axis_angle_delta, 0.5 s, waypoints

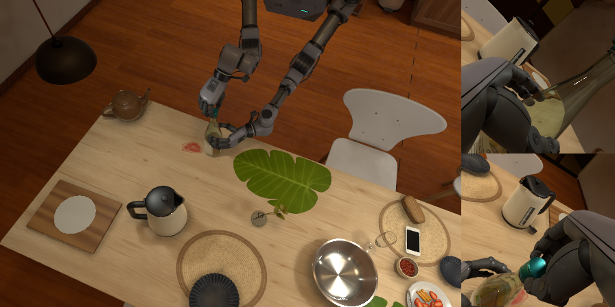R 676 -174 297, 0 1 -100, 93 -38 0, 24, tips 15 29 124, 22 68 125, 5 68 125, -12 62 122, -31 63 110. L 679 -173 157, -3 -99 -10, -100 3 -1, 57, tips 16 -10 125, 23 -79 125, 5 -83 126, -15 -89 122, -36 -84 109. Base. Camera 1381 38 1250, -49 -9 -87, -28 96 6

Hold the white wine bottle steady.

right position: 0.1 0.0 -0.2; rotation: -0.02 0.01 -1.00 49.8; gripper: 1.0; thumb: 0.5 3.1 -1.3; index: -0.2 -2.0 -0.7; middle: 0.0 -1.2 -0.4; ring: 0.0 0.0 0.0; little: 0.0 0.0 0.0
left position: 0.0 0.1 -0.1; rotation: -0.11 0.69 0.71 0.1; gripper: 4.2; thumb: 0.1 -4.0 -1.0; index: -0.2 1.9 -0.4; middle: 0.0 1.3 -0.2; ring: 0.0 0.4 0.0; little: 0.0 0.4 0.1
base: 0.0 0.0 0.0
